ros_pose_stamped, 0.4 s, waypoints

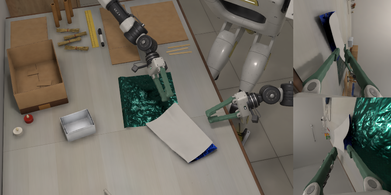R 525 -92 74, 54 74 -41, -8 -44 -89, 35. L 530 116 77, 67 -68 -30, 4 -37 93, 18. Camera 1562 523 1422, -55 -38 -75, -55 84 -3
right_pose: {position: {x: 0.5253, y: -0.0924, z: 0.0736}, orientation: {x: -0.821, y: 0.181, z: -0.217, w: 0.496}}
right_gripper: {position: 0.0348}
left_pose: {position: {x: 0.5304, y: 0.1158, z: 0.0768}, orientation: {x: 0.777, y: 0.215, z: 0.287, w: 0.517}}
left_gripper: {position: 0.0180}

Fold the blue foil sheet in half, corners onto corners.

right_pose: {position: {x: 0.5260, y: -0.0934, z: 0.0571}, orientation: {x: -0.786, y: 0.278, z: -0.198, w: 0.515}}
right_gripper: {position: 0.0444}
left_pose: {position: {x: 0.5342, y: 0.1075, z: 0.0525}, orientation: {x: 0.736, y: 0.349, z: 0.274, w: 0.512}}
left_gripper: {position: 0.0334}
